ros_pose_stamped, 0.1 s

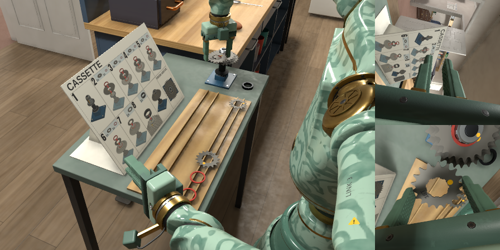R 483 -287 154, -1 0 -100, -72 -69 0, 74. L 439 354 229, 88 -47 -1, 0 -1 100, 17. Base. Camera 152 741 734, 30 -70 -64, -92 -40 1
right_pose: {position: {x: 0.4826, y: -0.2873, z: 0.1536}, orientation: {x: 0.919, y: -0.394, z: -0.005, w: 0.000}}
right_gripper: {position: 0.0739}
left_pose: {position: {x: 0.4388, y: 0.3539, z: 0.2289}, orientation: {x: 0.610, y: 0.363, z: 0.365, w: 0.602}}
left_gripper: {position: 0.0172}
base: {forward: 0.0000, left: 0.0000, turn_left: 0.000}

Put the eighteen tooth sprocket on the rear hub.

right_pose: {position: {x: 0.4829, y: -0.3088, z: 0.1572}, orientation: {x: 0.866, y: -0.499, z: -0.005, w: 0.000}}
right_gripper: {position: 0.0706}
left_pose: {position: {x: 0.4388, y: 0.3538, z: 0.2288}, orientation: {x: 0.610, y: 0.363, z: 0.365, w: 0.602}}
